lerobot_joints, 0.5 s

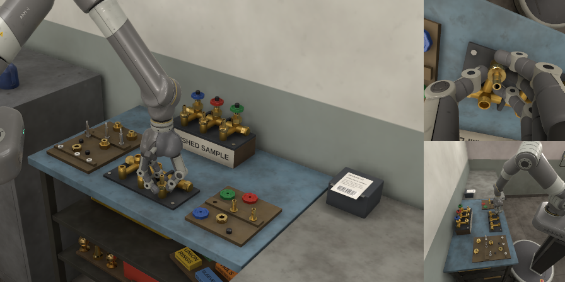R joints -44 46 -46 119 43 46 163, 523 39 58, 0 0 -100, -82 57 0, 24, tips 0 -21 176, 30 8 175, 0 26 179, -30 9 175. Torso joints 808. Base. Camera 324 -1283 917, 22 85 -48, 97 -24 2
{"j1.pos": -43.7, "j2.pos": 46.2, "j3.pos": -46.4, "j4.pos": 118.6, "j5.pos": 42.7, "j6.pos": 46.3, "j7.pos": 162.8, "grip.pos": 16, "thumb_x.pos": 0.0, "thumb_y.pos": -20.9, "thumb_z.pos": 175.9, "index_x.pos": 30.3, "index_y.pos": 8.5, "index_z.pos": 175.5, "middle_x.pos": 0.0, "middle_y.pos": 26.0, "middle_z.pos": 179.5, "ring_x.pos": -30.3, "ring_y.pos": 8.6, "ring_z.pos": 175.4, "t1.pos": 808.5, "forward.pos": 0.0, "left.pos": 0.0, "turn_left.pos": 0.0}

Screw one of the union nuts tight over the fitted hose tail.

{"j1.pos": -41.9, "j2.pos": 44.0, "j3.pos": -43.8, "j4.pos": 118.7, "j5.pos": 39.3, "j6.pos": 44.5, "j7.pos": 141.5, "grip.pos": 22, "thumb_x.pos": 0.0, "thumb_y.pos": -26.7, "thumb_z.pos": 175.2, "index_x.pos": 30.3, "index_y.pos": 14.2, "index_z.pos": 175.5, "middle_x.pos": 0.0, "middle_y.pos": 31.9, "middle_z.pos": 178.7, "ring_x.pos": -30.3, "ring_y.pos": 14.3, "ring_z.pos": 175.4, "t1.pos": 808.9, "forward.pos": 0.0, "left.pos": 0.0, "turn_left.pos": 0.0}
